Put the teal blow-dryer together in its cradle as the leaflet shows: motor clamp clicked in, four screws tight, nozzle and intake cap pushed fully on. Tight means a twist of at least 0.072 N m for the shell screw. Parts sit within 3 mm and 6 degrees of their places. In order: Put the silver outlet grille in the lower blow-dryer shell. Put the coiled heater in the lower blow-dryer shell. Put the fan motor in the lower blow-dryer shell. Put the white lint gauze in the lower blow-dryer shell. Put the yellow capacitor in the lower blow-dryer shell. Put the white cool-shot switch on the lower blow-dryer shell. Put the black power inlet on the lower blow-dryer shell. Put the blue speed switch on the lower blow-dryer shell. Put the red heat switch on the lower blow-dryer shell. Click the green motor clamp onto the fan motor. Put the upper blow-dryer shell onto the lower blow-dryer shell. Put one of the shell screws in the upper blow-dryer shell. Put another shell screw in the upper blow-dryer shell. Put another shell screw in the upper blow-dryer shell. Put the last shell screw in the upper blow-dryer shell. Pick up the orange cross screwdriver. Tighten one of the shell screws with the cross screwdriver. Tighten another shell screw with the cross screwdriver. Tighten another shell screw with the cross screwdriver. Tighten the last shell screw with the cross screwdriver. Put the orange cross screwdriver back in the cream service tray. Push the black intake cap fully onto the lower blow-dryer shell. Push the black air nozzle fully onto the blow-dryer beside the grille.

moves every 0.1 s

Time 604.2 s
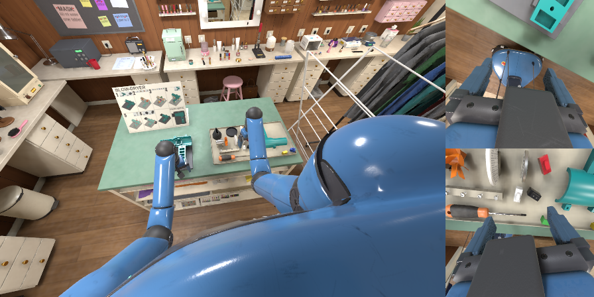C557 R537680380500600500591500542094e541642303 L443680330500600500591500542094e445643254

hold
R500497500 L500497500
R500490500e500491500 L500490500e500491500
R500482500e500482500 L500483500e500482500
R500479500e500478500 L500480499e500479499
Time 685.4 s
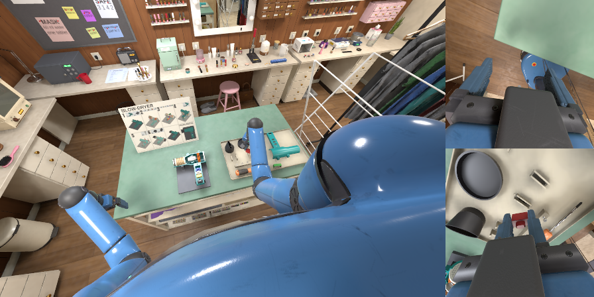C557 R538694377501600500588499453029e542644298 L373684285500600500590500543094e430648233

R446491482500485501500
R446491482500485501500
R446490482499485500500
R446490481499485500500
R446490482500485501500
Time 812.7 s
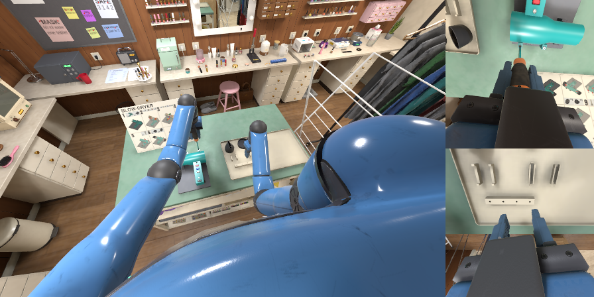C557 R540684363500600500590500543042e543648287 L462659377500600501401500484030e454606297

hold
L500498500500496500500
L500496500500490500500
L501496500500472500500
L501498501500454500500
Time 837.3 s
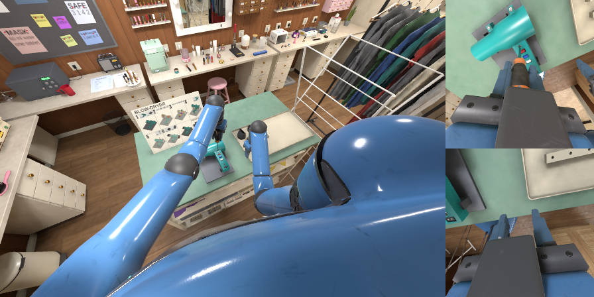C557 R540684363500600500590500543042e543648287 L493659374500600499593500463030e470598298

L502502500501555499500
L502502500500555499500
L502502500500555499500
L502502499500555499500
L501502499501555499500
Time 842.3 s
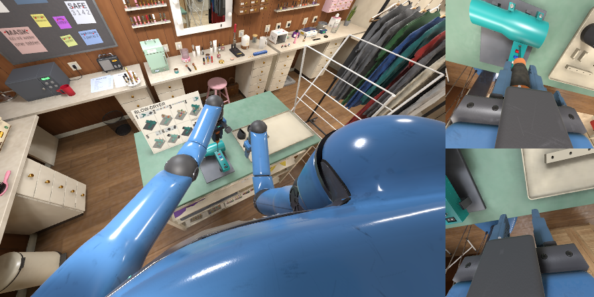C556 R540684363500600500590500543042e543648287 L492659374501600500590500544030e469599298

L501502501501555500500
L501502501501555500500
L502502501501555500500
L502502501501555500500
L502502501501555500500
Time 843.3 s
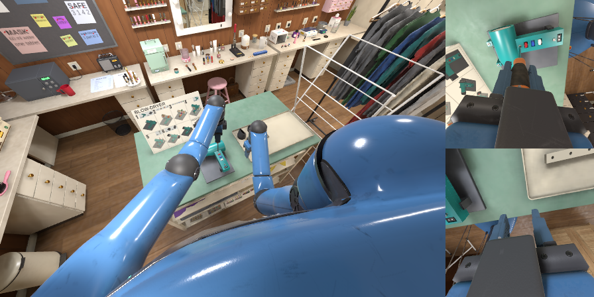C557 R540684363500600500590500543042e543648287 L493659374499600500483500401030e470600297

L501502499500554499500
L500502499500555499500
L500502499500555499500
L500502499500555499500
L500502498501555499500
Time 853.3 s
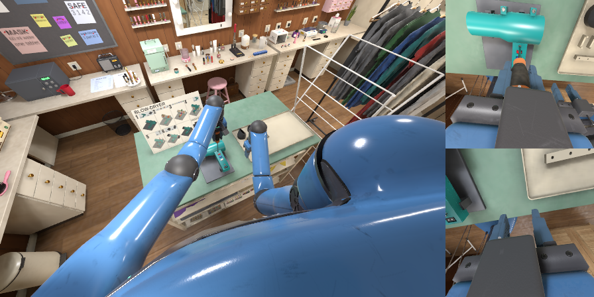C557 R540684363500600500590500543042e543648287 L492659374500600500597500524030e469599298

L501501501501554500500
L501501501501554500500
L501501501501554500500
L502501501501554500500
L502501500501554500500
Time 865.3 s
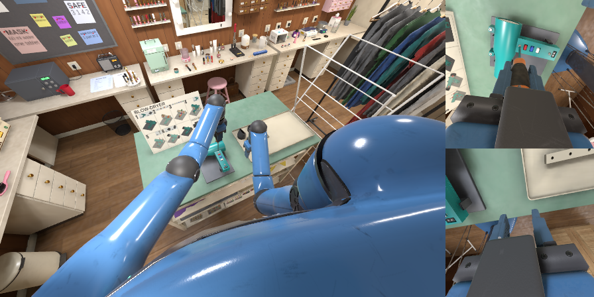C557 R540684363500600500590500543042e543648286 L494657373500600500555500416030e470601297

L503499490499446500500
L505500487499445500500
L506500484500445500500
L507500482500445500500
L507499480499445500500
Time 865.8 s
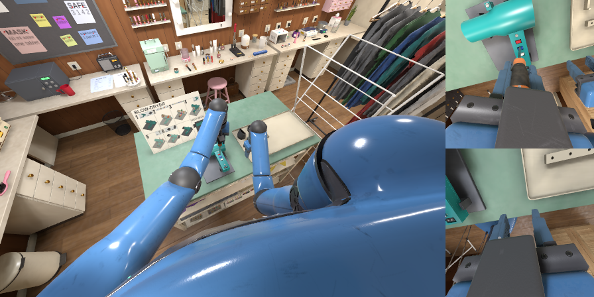C557 R540684363500600500590500543042e543648286 L496657366500600500600500507030e470610291

L507499480499445500500
L508500480500445500500
L508500481500445501500
L507500482499445500500
L506500484499445500500
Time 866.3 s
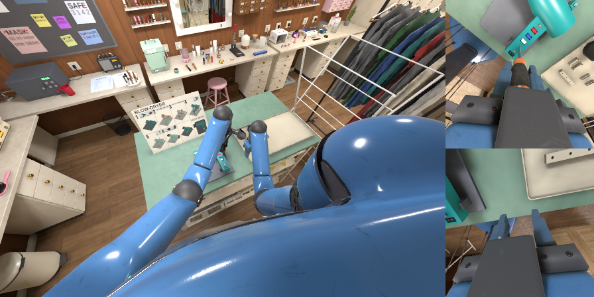C557 R540684363500600500590500543042e543648286 L500657355500600500543500590030e471619283

L505500487500445500500
L504499491500445500500
L502499494499445500500
L502500496500445500500
L502500498500449501500
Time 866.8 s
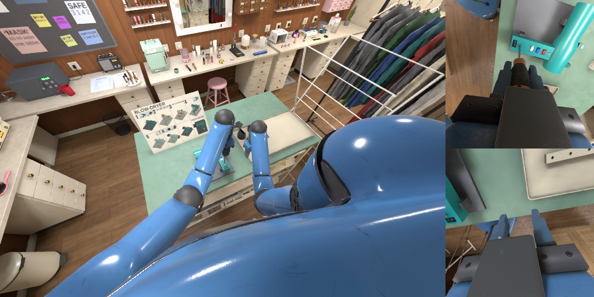C557 R540684363500600500590500543042e543648286 L502657351500600500442500582030e472622280

L501499500500469500500
L500499500500489500500
hold
hold
L500499500
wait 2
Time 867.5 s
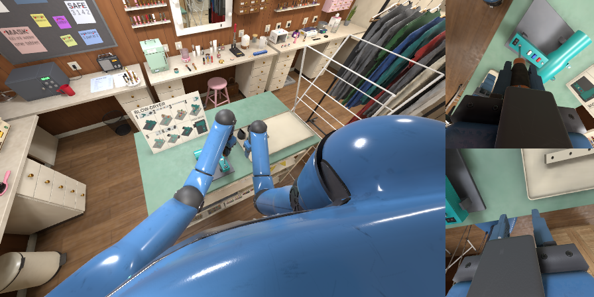C557 R540684363500600500590500543042e543648286 L502657351500600500422500562030e472621280

L500499500
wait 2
L500499499
hold
L500500499
L500501499
L499503500
L499504500
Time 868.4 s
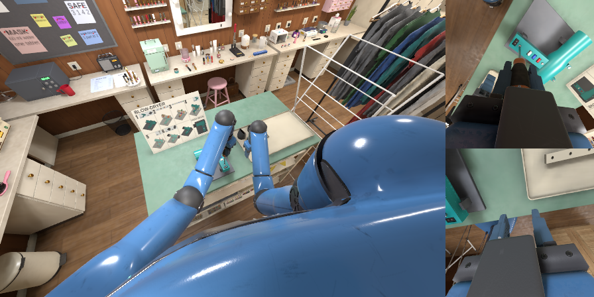C557 R540684363500600500590500543042e543648286 L502658351500600500422500562030e472622280

L500504500500512500500
L500502500500534500500
L500502500500549500500
L500502500500553500500
L500502500500554500500
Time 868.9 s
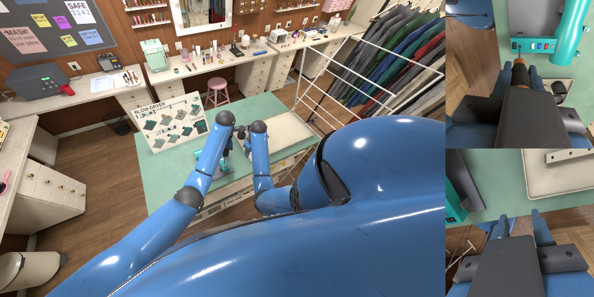C557 R540684363500600500590500543042e543648287 L502659351500600500485500599030e472622280

L500501501500554499500
L500501501500553499500
L500501501500553500500
L501501500500553500500
L501501500500554500500
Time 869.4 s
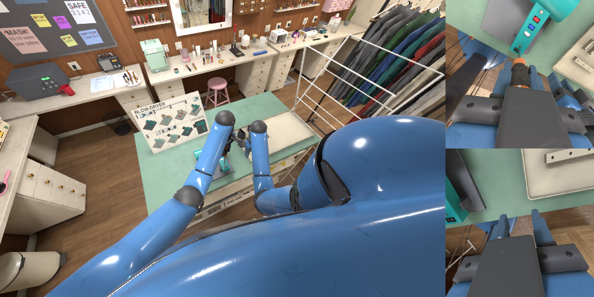C557 R540684363500600500590500543042e543648287 L502659351500600500577500564030e472622280

L501501500500554500500
L501501500500553500500
L501501500500553500500
L501501500500553500500
L501501499500553500500
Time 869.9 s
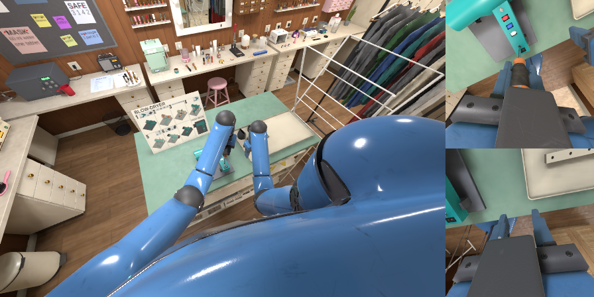C557 R540684363500600500590500543042e543648287 L503659351500600500590500457030e472621280

L501501499500553500500
L501501499500553500500
L501501499500553500500
L500501499500554500500
L500501499500554499500
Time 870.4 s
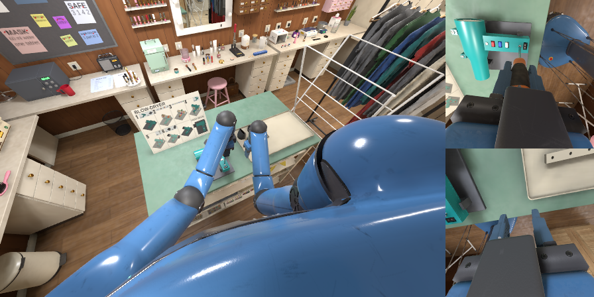C557 R540684363500600500590500543042e543648287 L503659351500600501520501402030e473622280

L500501499500553499500
L500501499500553500500
L500501499500553500500
L500501499500553500500
L499501499500553500500
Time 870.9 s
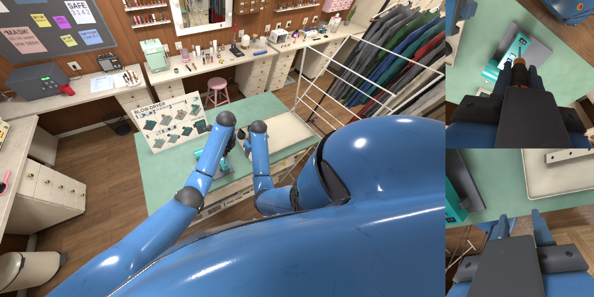C557 R540684363500600500590500543042e543648286 L503659350500600500427500432030e472622280

L499501499500554500500
L499501499500554499500
L499501500500553500500
L499501500500541500500
L500501500500519500500
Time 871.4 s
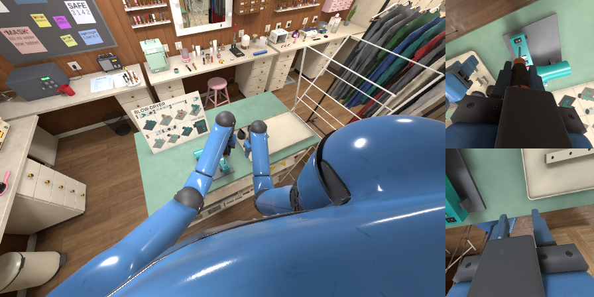C557 R540684363500600500590500543042e543648287 L503659350500600501401500513030e472622280

hold
hold
hold
L500498500500496499500
L500496500500490499500
L500496500500472500500
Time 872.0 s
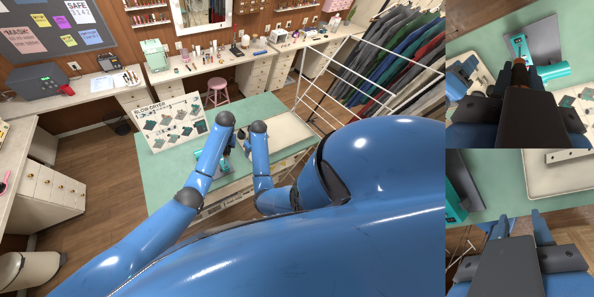C557 R540684363500600500590500543042e543648286 L503658350500600500400500507030e472622279

L501497499499454500500
L501499499499447500500
L501499500500445500500
L501499501500445501500
L501499501500446501500
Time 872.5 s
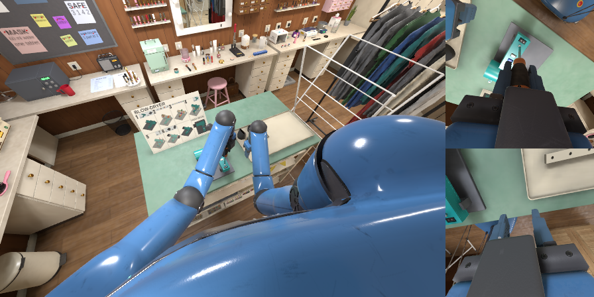C557 R540684363500600500590500543042e543648286 L503658350500600500438500421030e472622280

L501499501500445500500
L500500500500445500500
L500500500500445500500
L500500500500445500500
L499499501500445500500
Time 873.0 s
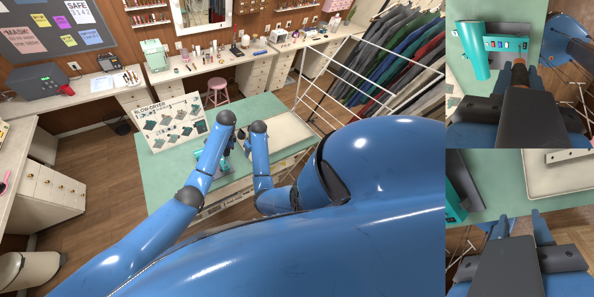C557 R540684363500600500590500543042e543648286 L503658351500600500538500408030e473621280

L499499501500446500500
L499500500500446500500
L499500500500445500500
L499499500500445500500
L499499500500445500500
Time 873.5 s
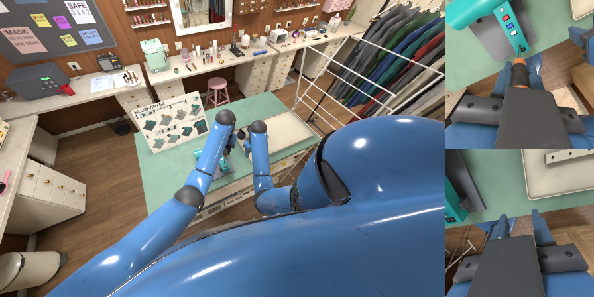C557 R540684363500600500590500543042e543648286 L503658351500600500599500488030e472621280

L499499500500445500500
L499500500500445500500
L500500499500445500500
L500499499500446500500
L499499499500446500500
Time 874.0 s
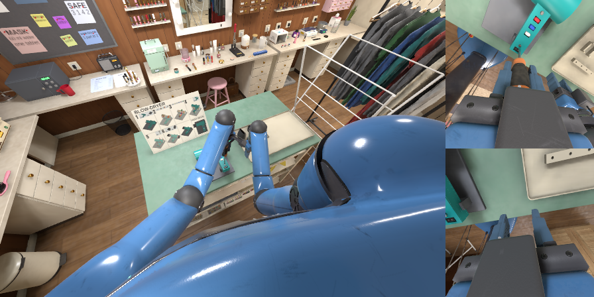C557 R540684363500600500590500543042e543648286 L502658351500600500560500580030e472621280

L499500499500446500500
L500503499500452500500
L500504499500465500500
L500503499500500500500
L500501500500536500500
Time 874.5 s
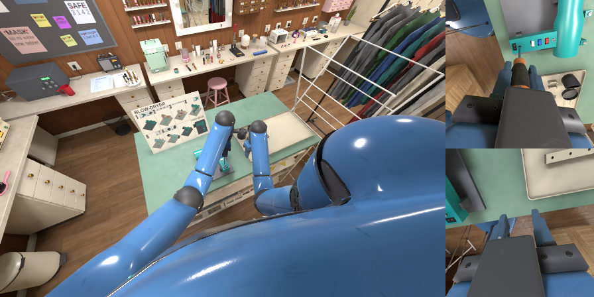C557 R540684363500600500590500543042e543648286 L502659351500600500501500600030e472622280

L500501500500552500500
L501501501500555500500
L501501501500554500500
L501501500500554500500
L501501500500554500500
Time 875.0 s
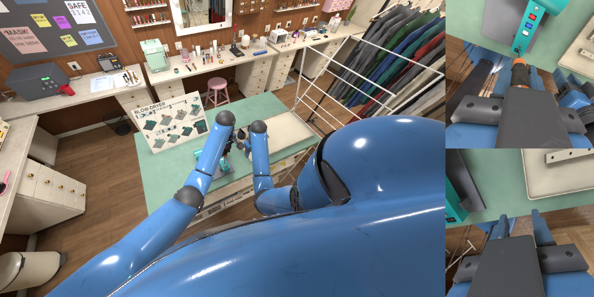C557 R540684363500600500590500543042e543648286 L503659351500600500586500552030e472622280

L501501500500554500500
L501501500500555500500
L501501500500555500500
L501501499500554500500
L501501499500554500500
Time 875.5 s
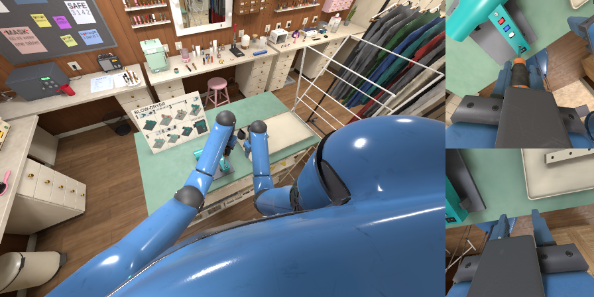C557 R540684363500600500590500543042e543648287 L503659351500600501588501452030e472622280

L501501499499555500500
L500501499499555500500
L500501499500554499500
L500501498500554500500
L500501498500554500500
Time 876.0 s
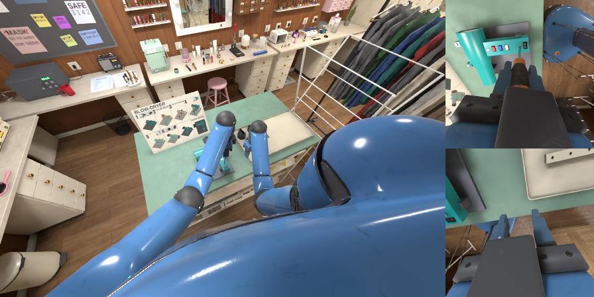C557 R540684363500600500590500543042e543648286 L503659351500600500502501400030e472622280

L500501499500554500500
L499501499499554500500
L499501499499554500500
L499501499500554500500
L499501499500554500500
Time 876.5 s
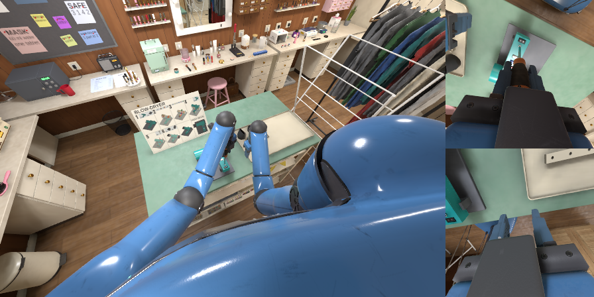C557 R540684363500600500590500543042e543648286 L503659350500600500415500448030e472622280

L499501500500554500500
L499501500500551500500
L499501500499531499500
L499501500499510499500
hold
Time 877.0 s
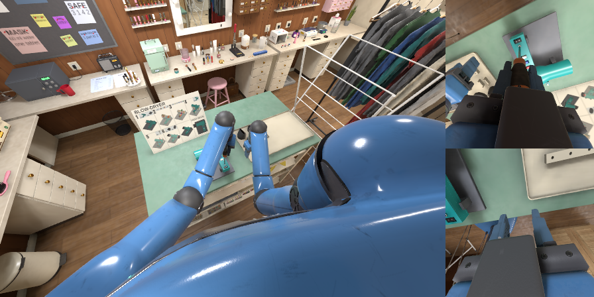C557 R540684363500600500590500543042e543648286 L502659350500600500401500515030e472622280

L500501499500500500500
hold
L501501499500499500500
L500498500500496500500
L500496500500490500500
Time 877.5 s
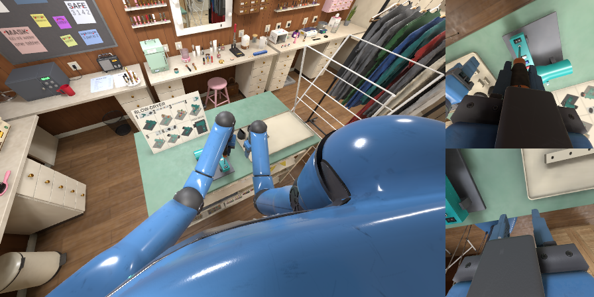C557 R540684363500600500590500543042e543648286 L503659350500600501401500513030e472622280

L501496500499472500500
L501497499500454500500
L501498500500446500500
L501499500500445500500
L501499500500445500500
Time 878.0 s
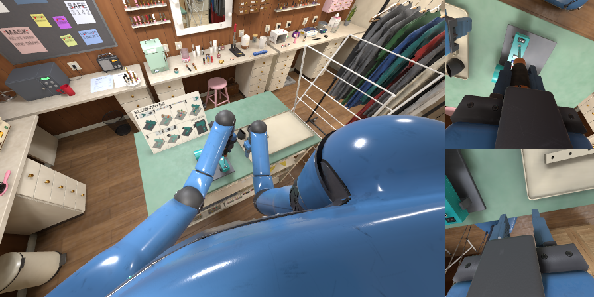C557 R540684363500600500590500543042e543648286 L503658350500600500423500436030e472622280

L501500500500446500500
L501500501500446500500
L500499501500445500500
L500499501499445500500
L500499501499445500500
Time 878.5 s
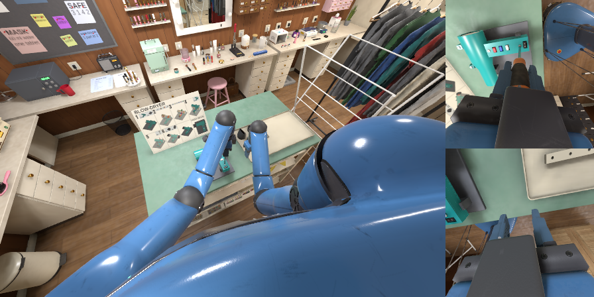C557 R540684363500600500590500543042e543648286 L503658351500600500518500402030e472621280

L500499501500445500500
L499500500500445500500
L499500500500445500500
L499500500500446500500
L499499500500446500500
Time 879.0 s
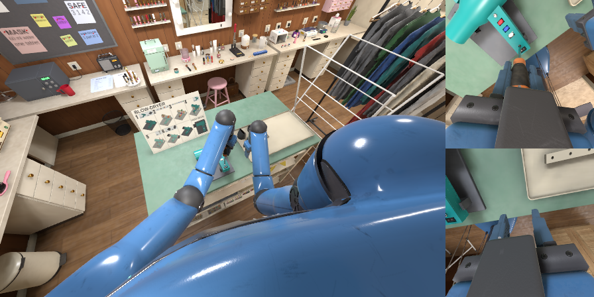C557 R540684363500600500590500543042e543648286 L503658351500600500594500467030e472621280

L499499500499445500500
L499499500499445500500
L499500499500445500500
L499500499500445500500
L499500499500445500500
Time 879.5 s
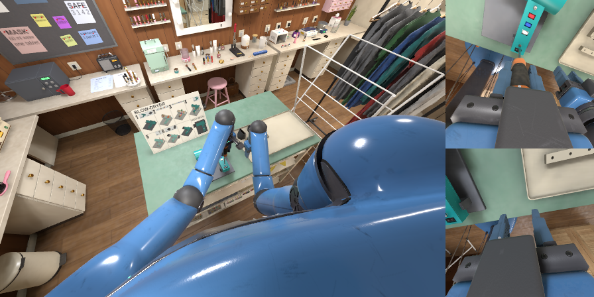C557 R540684363500600500590500543042e543648286 L502658351500600500575500566030e472621280

L500499499500445500500
L500500499500447500500
L500502499500452500500
L500504499500464500500
L500503500500501500500
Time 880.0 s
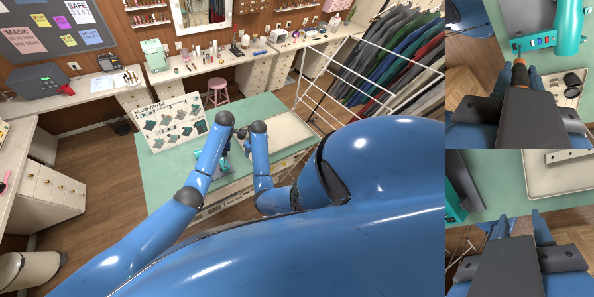C557 R540684363500600500590500543042e543648286 L502659351500600500494500600030e472622280

L500502500500537500500
L500501500500552500500
L501501501500554500500
L501501501500554500500
L501501500500555500500
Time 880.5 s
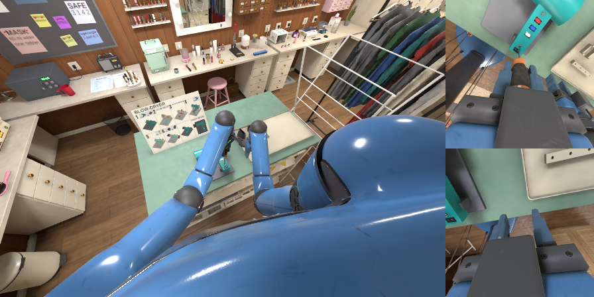C557 R540684363500600500590500543042e543648287 L502659351500600500580500560030e472622280

L501501500500555500500
L501501500500554500500
L501501500500554500500
L501501500500555500500
L501501499500554500500
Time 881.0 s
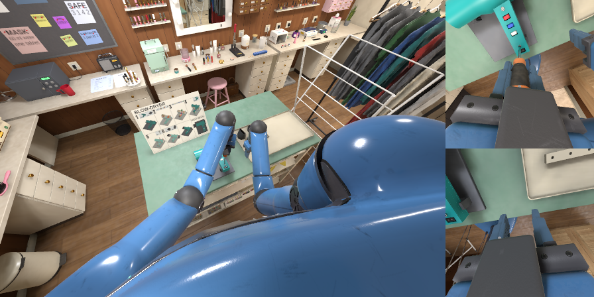C557 R540684363500600500590500543042e543648287 L503659351500600500592500461030e472622280

L501501499500554500500
L501501499500555500500
L500501499500555500500
L500501499500554500500
L500501499500554500500
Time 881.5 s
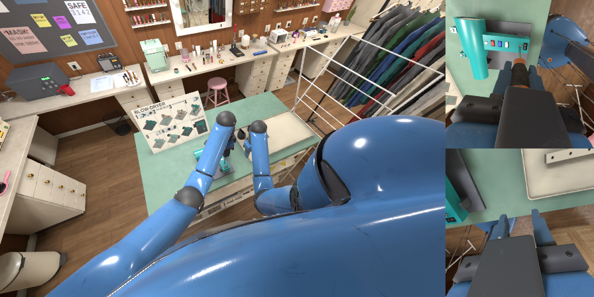C557 R540684363500600500590500543042e543648287 L503659351500600501523501403030e472622280

L500501499500554500500
L500501499500554500500
L499501499500554500500
L499501499500555500500
L499501499500554500500
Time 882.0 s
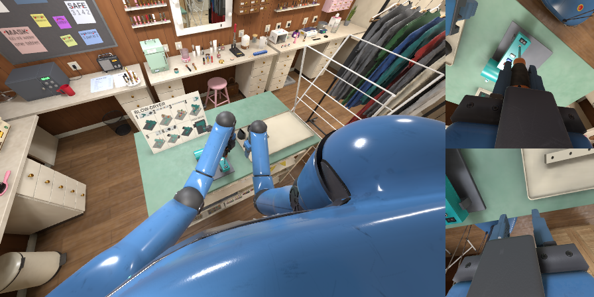C557 R540684363500600500590500543042e543648286 L503659350500600501427500431030e472622280

L499501499500554500500
L499501500500555500500
L499501500499551500500
L499501500500531500500
L499501499500510500500
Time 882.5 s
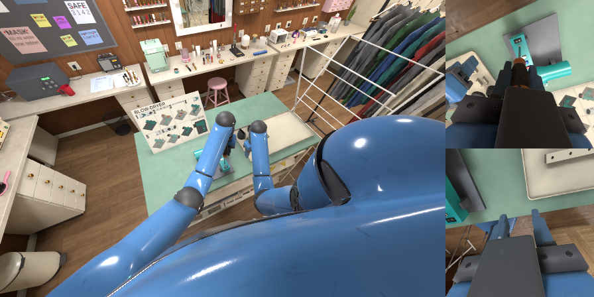C557 R540684363500600500590500543042e543648286 L503659350500600500401500514030e472622280

L500501500
L500501500
hold
L500498500500496500500
L500496500500490500500
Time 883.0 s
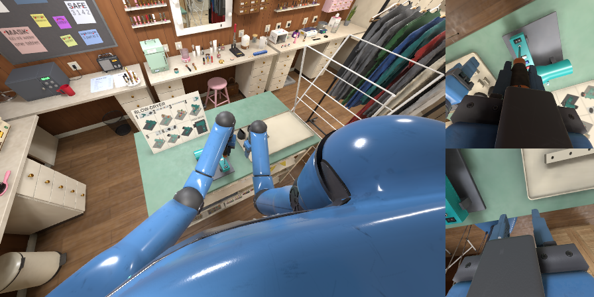C557 R540684363500600500590500543042e543648286 L503659350500600500401500513030e472622280

L500495500500472500500
L501497499500454500500
L501499499500446500500
L501499500500445500500
L501499501500445500500
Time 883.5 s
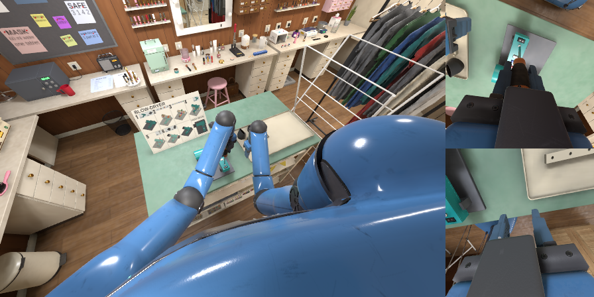C557 R540684363500600500590500543042e543648286 L503658350500600500423500436030e472622280

L501500501500446500500
L501500500500446500500
L500499500500445500500
L500499501500445500500
L500499501500445500500
